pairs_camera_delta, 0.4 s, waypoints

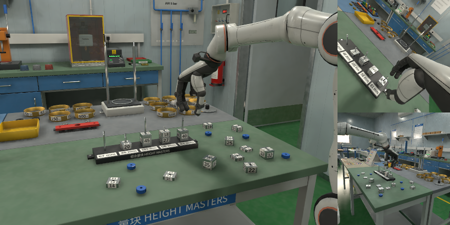R 82 -16 1054, 0 96 29, -61 -23 76, 50, tips 21 31 177, 34 102 178, 9 103 178, -14 57 93, -30 55 84. Base. Camera 1219, 1 -96 -29

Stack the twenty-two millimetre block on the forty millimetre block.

position x=+81 y=+13 z=-71 rotation rx=-0.2 ry=-27.3 rz=-7.7 grip=+1 thumb thumb_x=+0 thumb_y=+0 thumb_z=+0 index index_x=+0 index_y=+0 index_z=+0 ring ring_x=+0 ring_y=+1 ring_z=+0 little little_x=+0 little_y=+0 little_z=-1
